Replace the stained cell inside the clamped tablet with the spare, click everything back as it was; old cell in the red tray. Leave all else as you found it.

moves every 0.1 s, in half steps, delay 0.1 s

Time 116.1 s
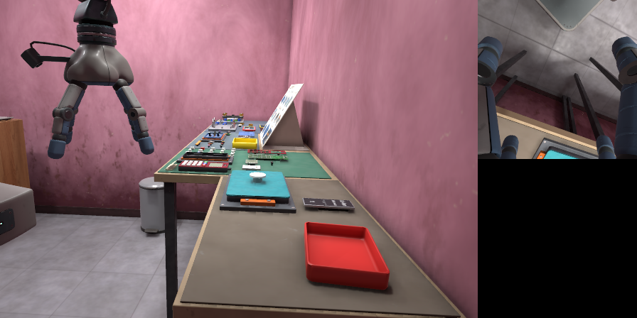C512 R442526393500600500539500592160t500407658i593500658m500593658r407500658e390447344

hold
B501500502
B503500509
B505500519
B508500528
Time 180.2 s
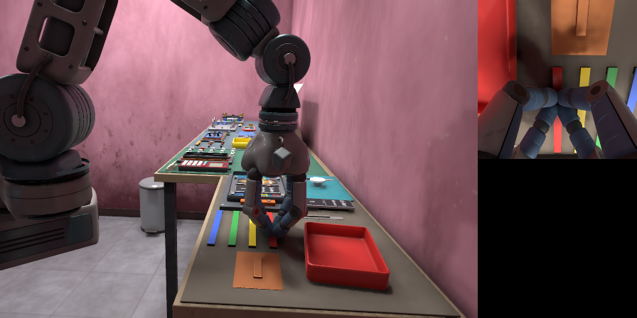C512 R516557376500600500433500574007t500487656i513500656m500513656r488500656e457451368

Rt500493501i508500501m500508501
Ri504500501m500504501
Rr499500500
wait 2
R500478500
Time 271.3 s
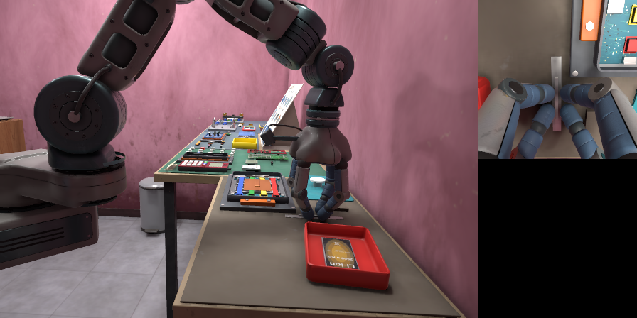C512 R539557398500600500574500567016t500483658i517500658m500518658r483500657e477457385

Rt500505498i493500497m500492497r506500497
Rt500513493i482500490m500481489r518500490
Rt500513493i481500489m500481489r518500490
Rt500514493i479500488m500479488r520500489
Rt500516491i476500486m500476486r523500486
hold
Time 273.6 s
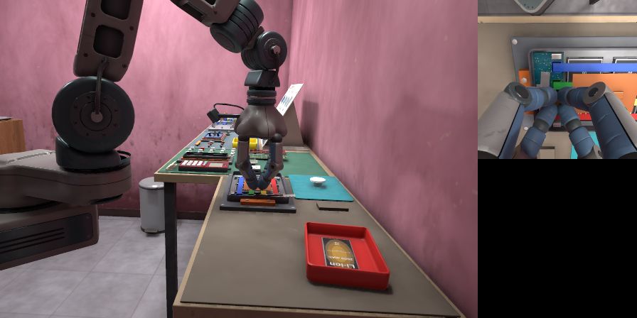C512 R512549417500600500574500567006t500487658i513500658m500513658r487500658e457449388

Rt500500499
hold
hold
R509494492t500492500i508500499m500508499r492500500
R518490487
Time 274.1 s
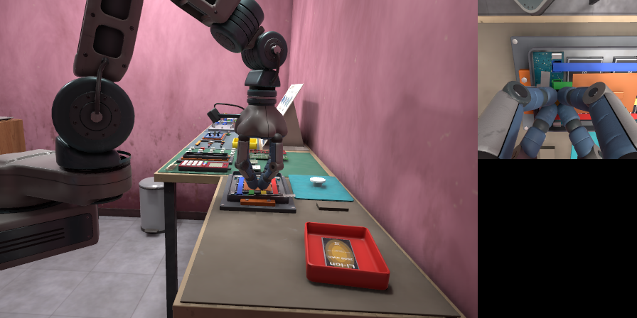C512 R513549417500600500574500567007t500487657i513500658m500513658r487500658e457449388

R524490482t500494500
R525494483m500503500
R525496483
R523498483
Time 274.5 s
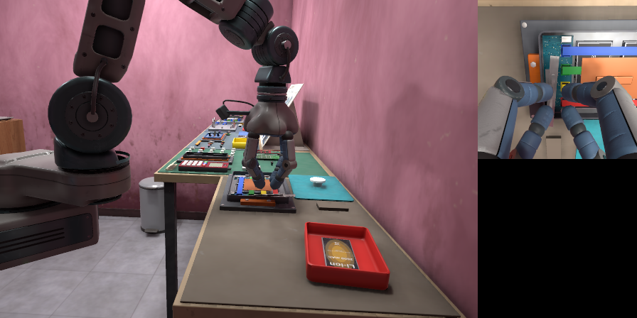C512 R518547413500600500574500567022t500480657i520500657m500520657r480500658e459449387

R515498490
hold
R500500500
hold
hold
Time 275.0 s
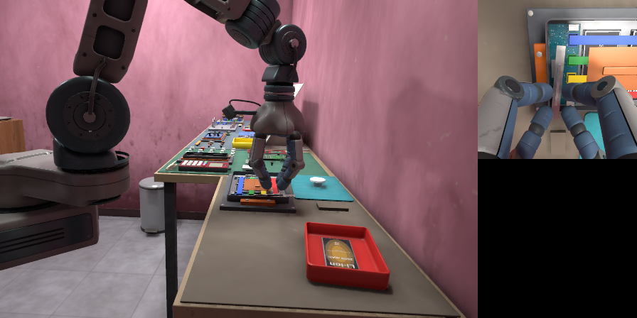C512 R520547412500600500574500567022t500480657i521500657m500520657r479500658e461450387

R500506500
R500512500
R500514500
R500514500
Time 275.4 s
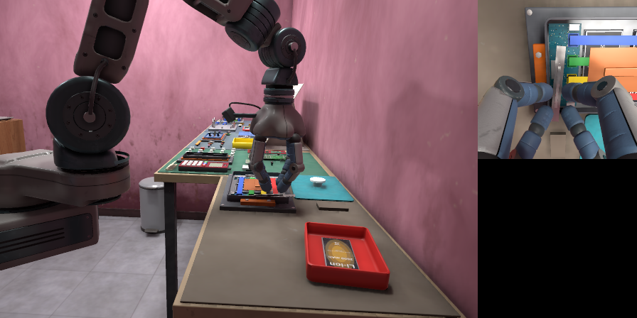C512 R520549412500600500574500567022t500480657i521500657m500520657r479500658e461450387

R498510501
R498506501
R500504503
R500502506
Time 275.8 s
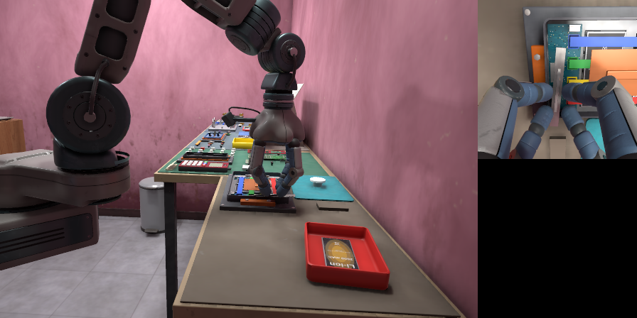C512 R520551412500600500574500567022t500480657i521500657m500520657r479500658e462450388

R501500510
R502502511
R502502511
R500502513
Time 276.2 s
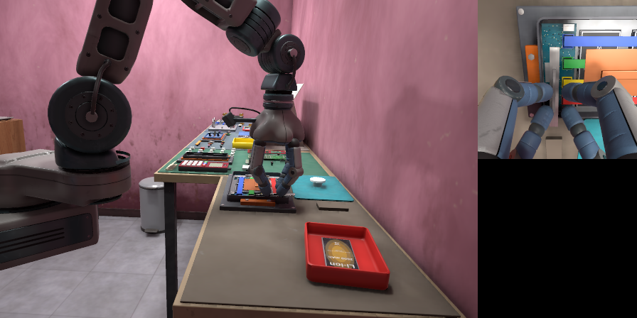C512 R520551414500600500574500567022t500480657i521500657m500520657r480500657e463450389

R499500511
R499500508
R501500504
hold
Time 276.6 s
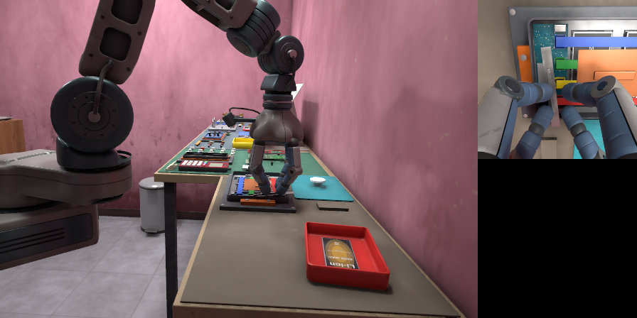C512 R520551416500600500574500567022t500480657i521500657m500520657r479500658e463450390

R500498497
R499498493
R499498490
R501500492
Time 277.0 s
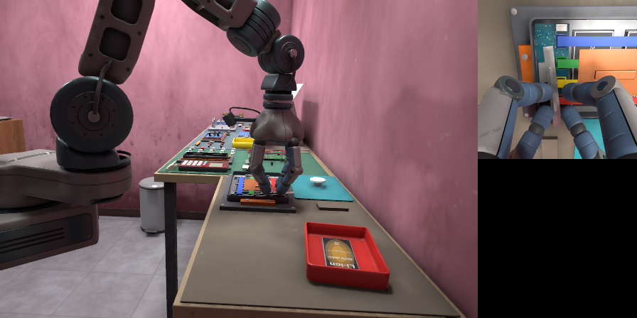C512 R520551415500600500574500567022t500480657i521500657m500520657r479500658e463450390

R499500496
hold
hold
hold
R500500500499494493500t500502499i497500499m500497499r504500499
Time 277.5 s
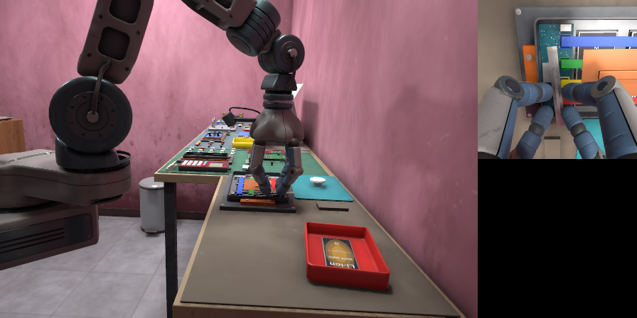C512 R520551414500600500574500567022t500480657i521500657m500520657r479500658e463450389

R500500500500488487500t500506497i491500496m500491496r510500496
R500500503501486486500t500503499i496500498m500496498r504500498
R500502503500488487500t500506498i491500496m500491496r509500496
R500504500499492490500t500508496i487500493m500487493r513500493
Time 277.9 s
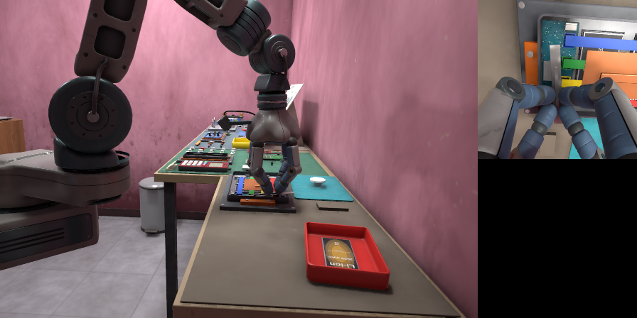C512 R520551414508600501569494573012t500484656i515500655m500515655r486500655e460449388

R500506500t500496502i505500503m500505503r495500503
Rt500494503
R501504502
Rt500503501i499500501m500498501r500500502
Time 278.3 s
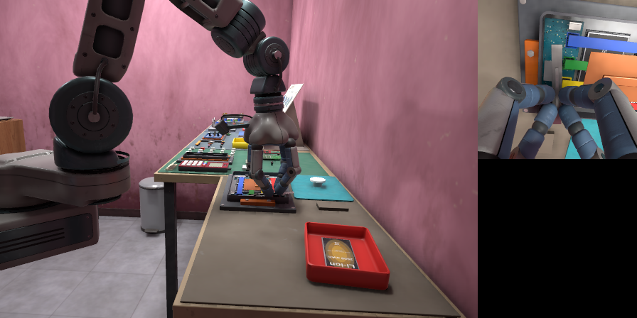C512 R521552414511599501566492574016t500482657i517500656m500517657r486500655e458449388

Ri496500501m500496501r501500502
Rt500505500r501500502
Rt500501500i499500500m500499500r498500501
Rt500506497i492500495m500491495r507500497
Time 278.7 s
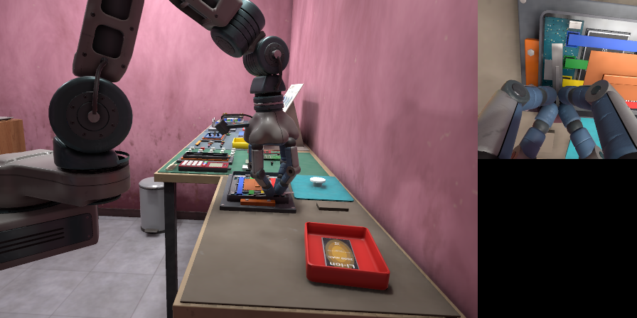C512 R521552414512599500567492574009t500486657i514500658m500514658r488500656e458449388

Rt500511494i484500491m500483491r515500492
Rt500515492i479500488m500478487r520500489
Rt500516491i477500486m500476485r520500487
hold
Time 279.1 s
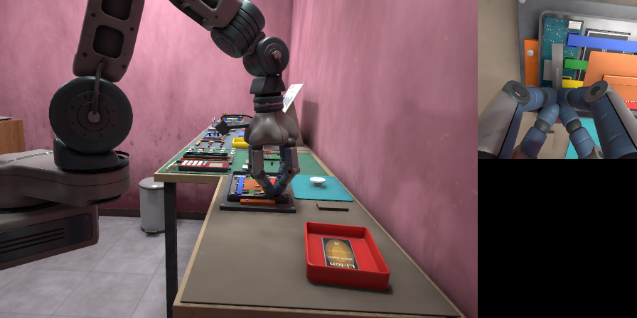C512 R521552414512599500567492574006t500488657i512500656m500512657r491500655e458449388

Rt500515491i478500486m500477485r520500488
Ri479500487m500478486r519500489
R500502500
R500500500
R498496501
R497492500500502503500
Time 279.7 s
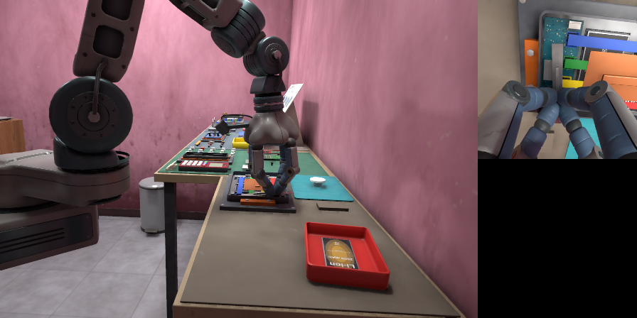C512 R521552414511599500567492574006t500488657i512500656m500512657r491500655e458449388

R497488500501502504500t500514492i480500488m500479487r518500489
R497488503500504506500
R494490502499508508500
R488494508501510510500
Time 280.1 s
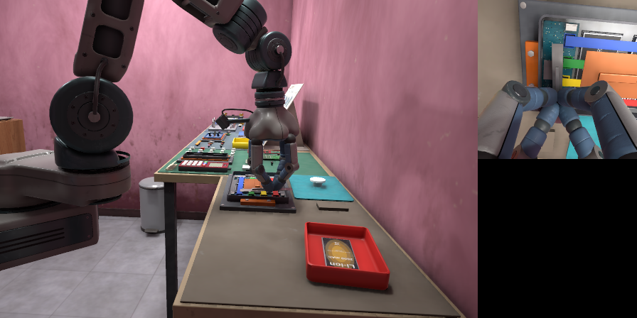C512 R520550415508600500569494572006t500488657i512500656m500512657r491500655e458449388

R484498509501510510500
R484502509499508508500
R488502508501506507500
R494502505501502504500t500513493i481500489r517500490
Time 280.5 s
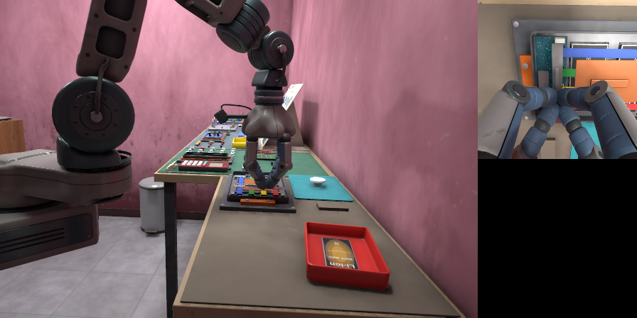C512 R517549416501600500574499568006t500488657i512500656m500512657r491500655e459449389

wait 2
Rm500480488
Rt500511494i484500491m500483490r514500492
R497506500t500509496i488500494m500487493r510500495
R497514500500498500500t500506497i491500496m500490495r507500497
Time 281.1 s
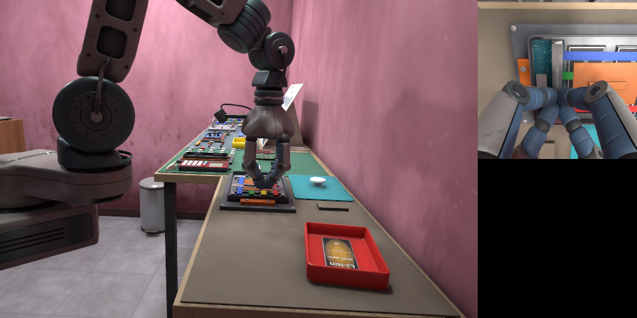C512 R516549417500600500574500567006t500488657i512500656m500512657r491500655e459449389

R497514500t500505498i493500497m500492496r505500498
R500510500t500504498i495500498m500494497r503500499
R500506500t500503498i496500498m500495497r502500499
Rt500503499i497500499m500496498r501500500
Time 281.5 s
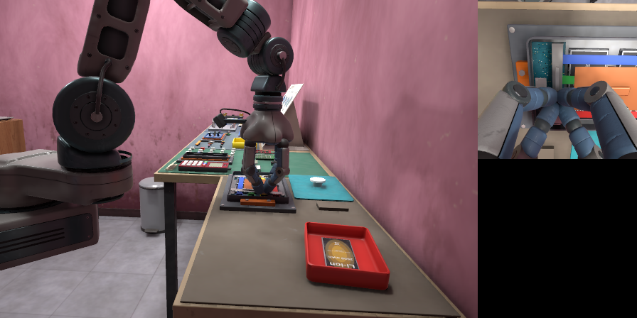C512 R516552417500600500573500568006t500487657i512500656m500512657r491500655e460449390

Rt500502499i498500499m500497498
Rr500500501
Rt500500499i501500499m500500499r497500501
Rt500496500i505500500m500504500r492500502
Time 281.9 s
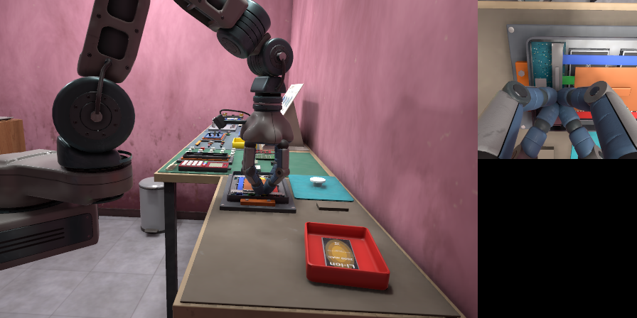C512 R516552417500600500573500568006t500487657i512500657m500512657r491500655e460449390

Rt500493500i508500501m500507500r489500502
Rm500507500r490500502
Rr490500502
hold
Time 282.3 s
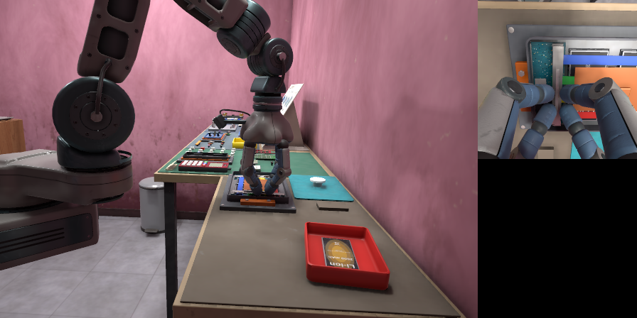C512 R515552417500600500573500568018t500481657i519500657m500518657r484500656e460449390

Rr498500500
R500500500r501500500
hold
hold
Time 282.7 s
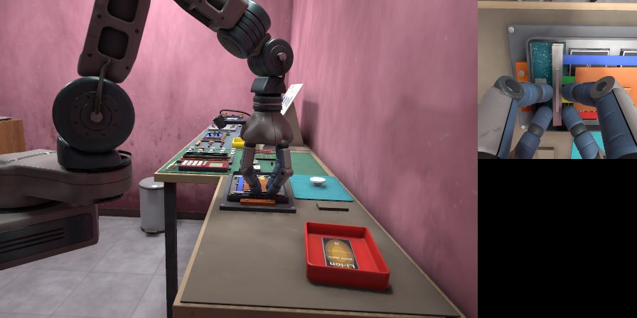C512 R516552417500600500573500568022t500480657i520500658m500520657r478500657e460450390

R500490500
R498480501
R495482507499500498500
R492490515500500497500
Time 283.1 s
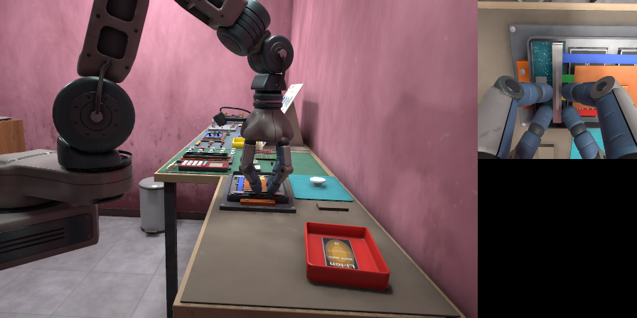C512 R516550417500600500573500568022t500480657i520500658m500521657r479500657e459449389

R490498519499500496500
R490502516499498496500
R494508511
R497512503
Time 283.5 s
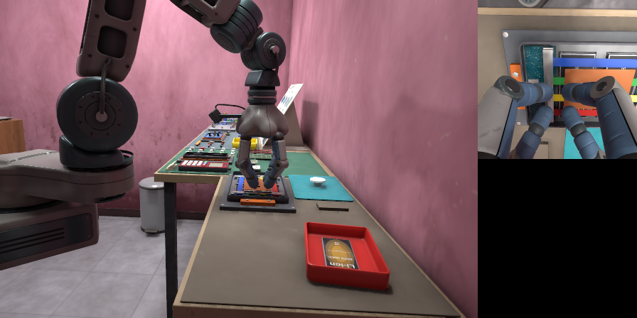C512 R514549420503600500573498568022t500480657i520500658m500521657r479500657e457449390

R502510499
R502506499
R499504498
R494506500t500499501
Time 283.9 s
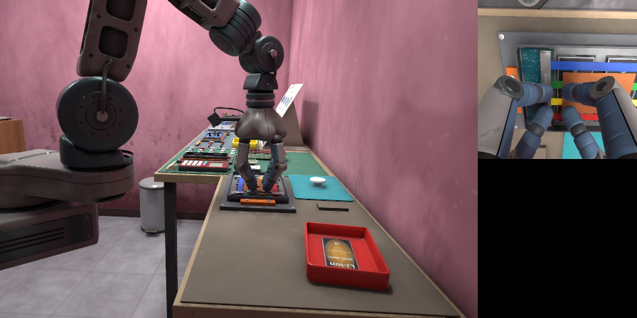C512 R513551421503600500573498569021t500480657i520500658m500521657r479500657e457449391

R494510500501500502500
R497514500501500504500
R500518500
R500522500501500504500t500497502
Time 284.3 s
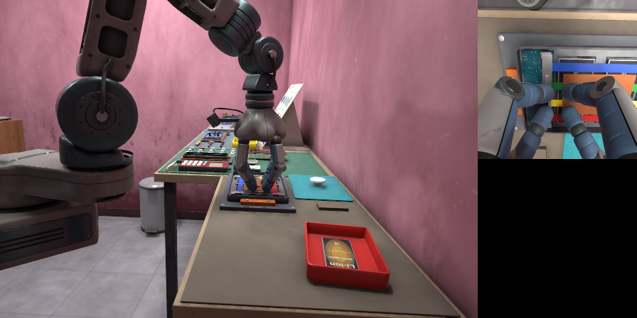C512 R513551420503600500573498568020t500481657i520500658m500521657r479500657e458449390

Rr500500501
Rt500496502
hold
Rt500495502
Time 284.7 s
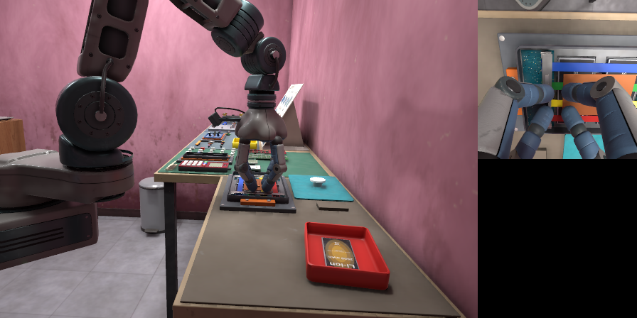C512 R513551420501600500573499568020t500481656i520500658m500521657r480500657e459449391

R498518501501500502500t500495503
R498498501
R503474503t500494503
R520456514
R543452529t500496499i505500500m500505501r495500500
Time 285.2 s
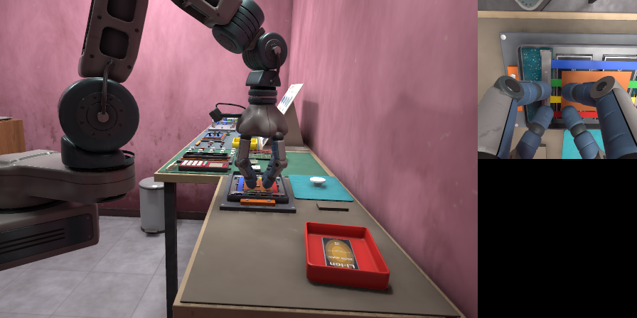C512 R514548421501600500573500568025t500476659i520500658m500521657r479500658e458449391

R566472546t500486499i517500500m500517501r483500500
R582490556500502500500t500485499i518500500m500518501r482500500
R589498560t500489499m500514500
R590498562500502500500
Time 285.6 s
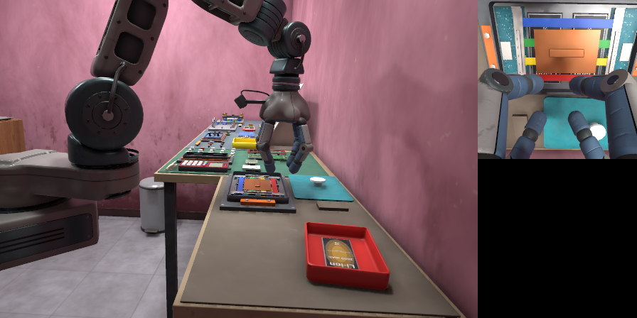C512 R529542431500600500574500568054t500463658i535500658m500535658r464500658e466452398

R590498562e577548555
R587498557e571554552
R569498546500502497500
R550500536
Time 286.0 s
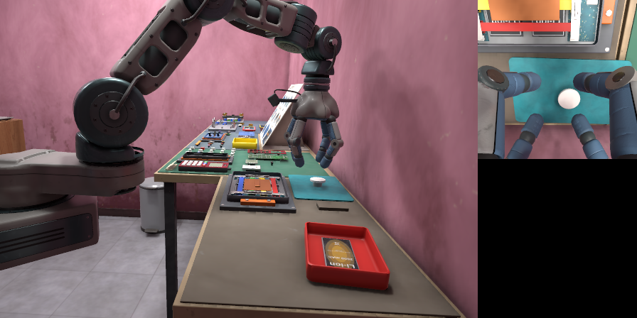C512 R547542444499600500574501567060t500460658i539500658m500540658r461500658e483462411

R527500519
R510500505
hold
hold
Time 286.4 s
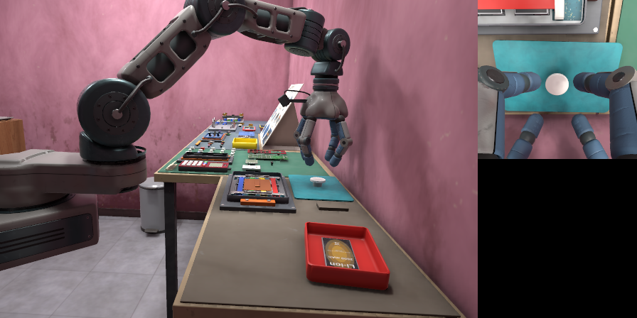C512 R552542447500600500575500567061t500460658i539500658m500540658r461500658e488467416

R500516500500502500500
R502534499
R502548499500502500500
R500552500500502500500
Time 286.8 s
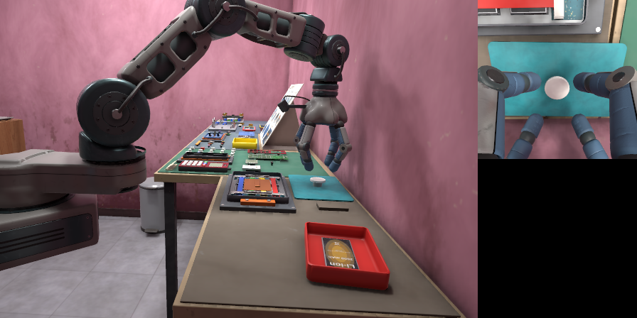C512 R552546447500600500575500566061t500460658i539500658m500540658r461500658e488467416

R500546500500502500500
R500536500
R500522500
R500512500
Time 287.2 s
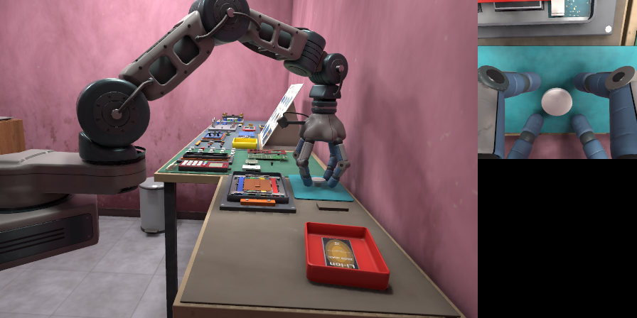C512 R552556447500600500576500565061t500460658i539500658m500540658r461500658e490469416

hold
hold
hold
Rt500512500i488500500m500487500r513500500
hold
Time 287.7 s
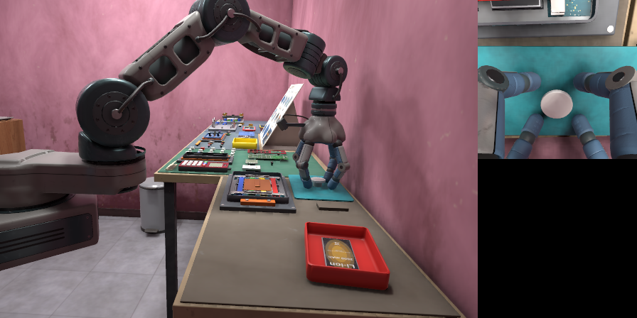C512 R552556447500600500576500565060t500461658i539500658m500540658r461500658e490470416

Rt500513500i487500500m500487500r514500500
R498504501t500504499i494500498m500493498r508500498
Rt500515493i477500489m500477489r524500488
Rt500526485i461500475m500462475r538500475
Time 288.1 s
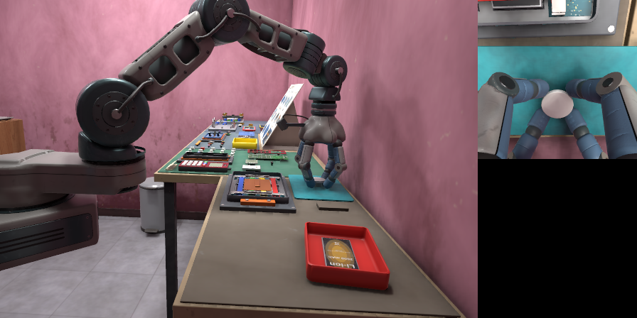C512 R552556447500600500576500565034t500473657i527500657m500526657r474500658e490470416

Rt500533479i453500465m500454465r545500466
hold
Rt500531480
hold
hold
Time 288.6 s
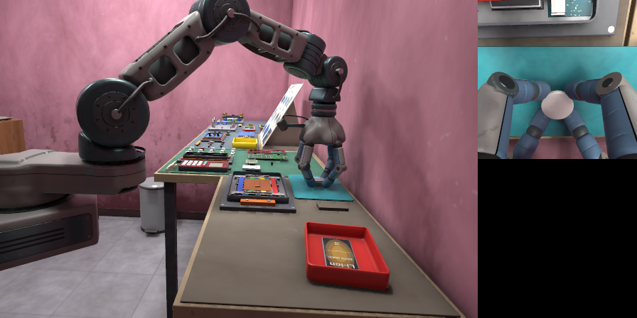C512 R552557447500600500576500565030t500475656i525500656m500524656r476500656e490470416

R500476500
R497452500
R483436496
R467438489
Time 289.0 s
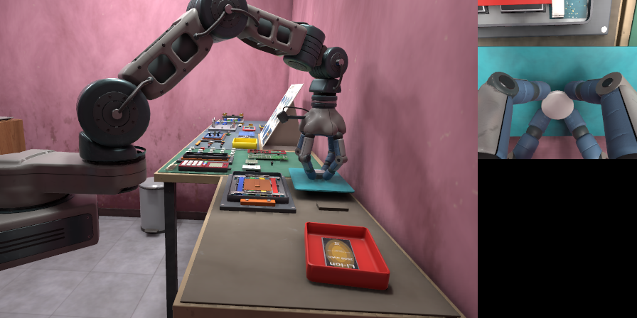C512 R551550447500600500576500565030t500475656i525500656m500524656r476500656e489468416

R439460478
R417484471500498500500
R402496466
R398498464e429458445
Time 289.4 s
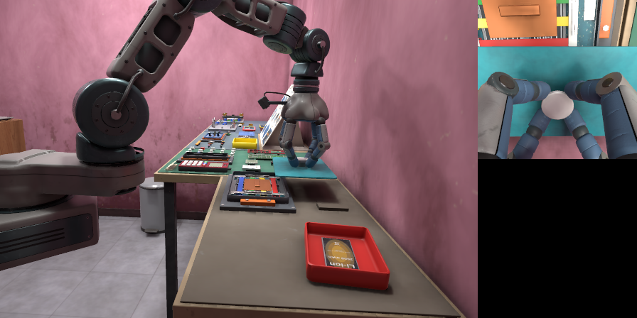C512 R537543442501600500575499566030t500475656i525500656m500524656r476500656e478458410

R398500464500498503500
R405502466
R431514478
R460524487
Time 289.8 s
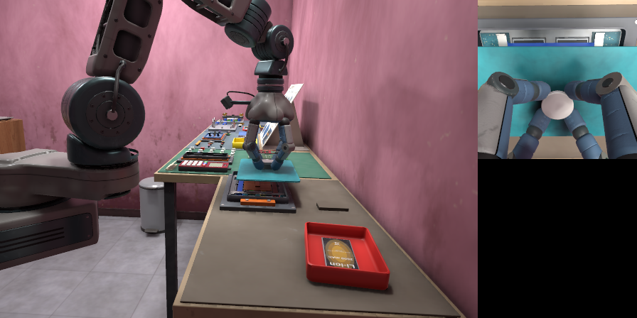C512 R517543435501600500575499567030t500475656i525500656m500524656r476500656e463450398

R483520493m501455465r543500468
Ri455500465m501455465
Rm501455465
R501500502m501455465
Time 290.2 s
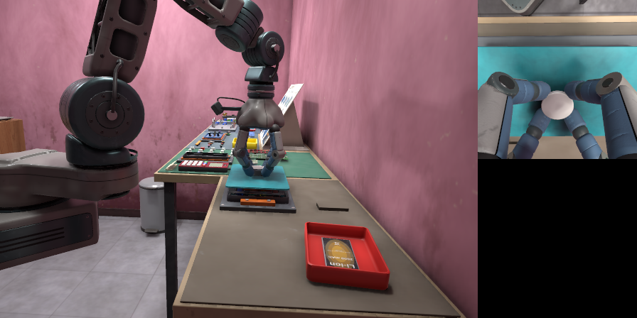C512 R513547433500600500575500566030t500475656i525500656m500524656r476500656e460449396

Rm501455465
Rm502455465
R500504500500498500500m502455465
R500510500500496500500m502455465
R500514500500496500500m502455465
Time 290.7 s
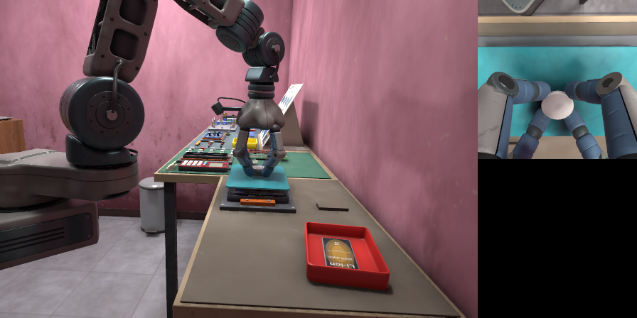C512 R513547434500600500574500567029t500475656i525500656m500524656r476500656e460449397

R500514500500496500500m502455465
R500512500m502455465
R500510500m502455465
R500506500500502500500m502455465
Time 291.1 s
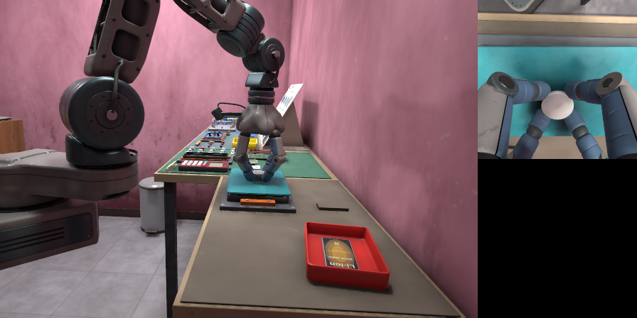C512 R513550434500600500573500569029t500475656i525500656m500524656r476500656e462450397

R498504501500504500500m502455465
R500504500498506501500m502455465
R500504500498508501500m502455465
Rm502455465r543499468
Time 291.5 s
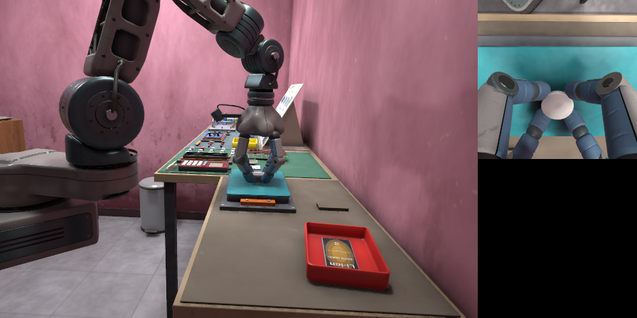C512 R513550433500600500574500567029t500475656i525500656m500524656r476500656e462450397

R500504500500500500500m502455465r543499468
R500510500i455499465m502455465r543499468
R500518500498498501500i455499465m502455465r543499468
R501526502i455499465m502455465r543499469
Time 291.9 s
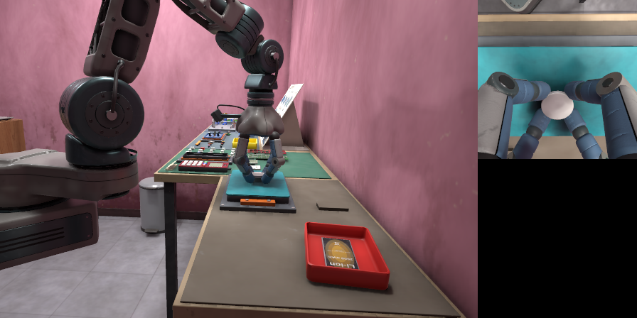C512 R513551433501600501575499567029t500475656i525500656m500524656r476500656e461450397

R501530502i455500466r545500466
R500532503
hold
R501526502
R501512502
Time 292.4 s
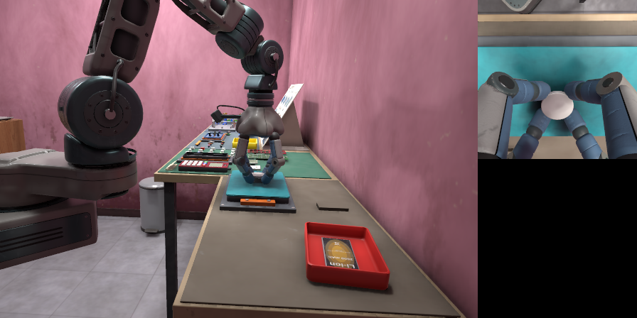C512 R513551433501600500574499567029t500475656i525500656m500524656r476500656e462450398

R500502500
R498496501
R500494503
hold
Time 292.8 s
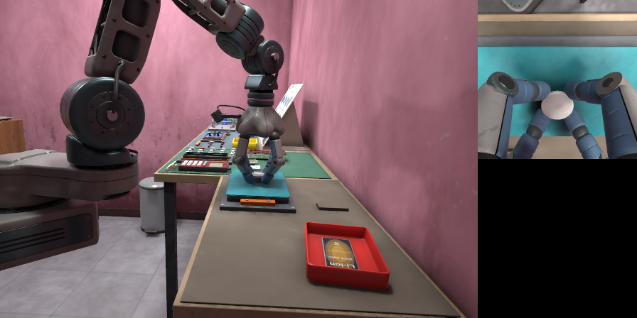C512 R513551433500600500574500567029t500475656i525500656m500524656r476500656e461450397

hold
Rt500517492i474500486m500474486r526500486
R500496503t500499500i501500500m500500499r501500500
Rt500498500i502500500m500502500r498500500
R500494503t500496500i504500500m500504500r496500500
R500478500t500490500i510500500m500511500r489500500
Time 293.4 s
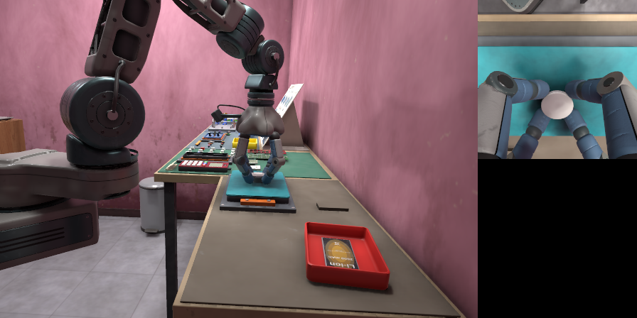C512 R513551433500600500574500567034t500473656i527500656m500526656r474500657e462450398

R500456500t500485501i514500501m500515501r484500500
R494438500t500489501i511500501m500512501r487500501
R490428501t500495501r494500501
R479428500
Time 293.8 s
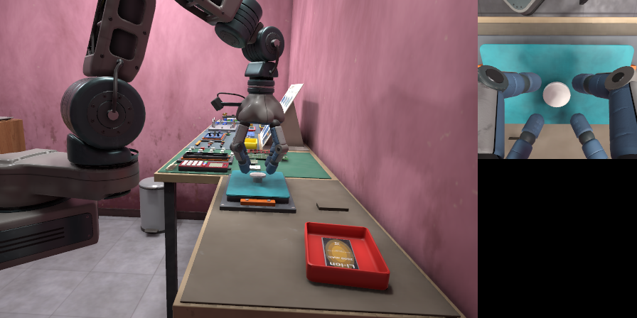C512 R513542434500600500574500567061t500459657i539500657m500539657r460500657e458449396

R467432502
R454436505i501500500
R447440503
R452452502
